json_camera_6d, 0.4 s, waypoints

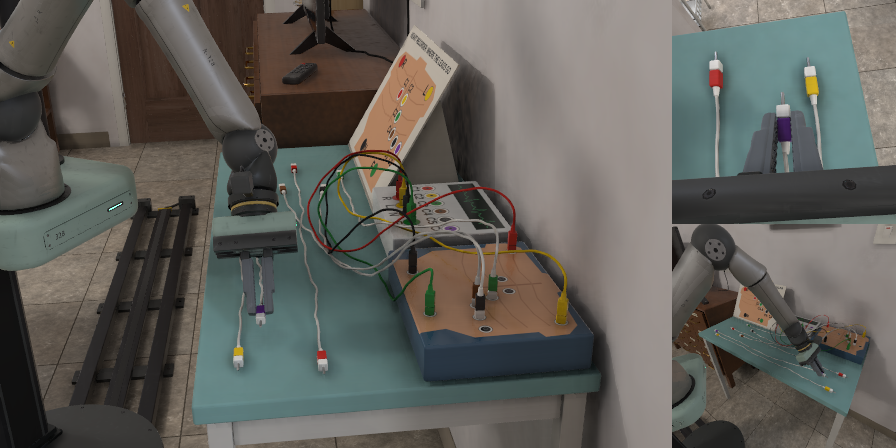R -101 108 1072, 9 96 -28, -100 8 -4, 11. Base. Camera 567, -3 -92 -39
{"arm": {"position": [-0.101, 0.108, 1.072], "rotation": [0.014, -0.283, -0.959, -0.996, 0.083, -0.039], "gripper": 0.011}, "base": [0.000, 0.000, 0.000]}

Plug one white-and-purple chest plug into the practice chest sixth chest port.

{"arm": {"position": [-0.046, 0.032, 1.026], "rotation": [-0.307, -0.001, -0.952, -0.939, 0.162, 0.303], "gripper": 0.000}, "base": [0.000, 0.000, 0.000]}
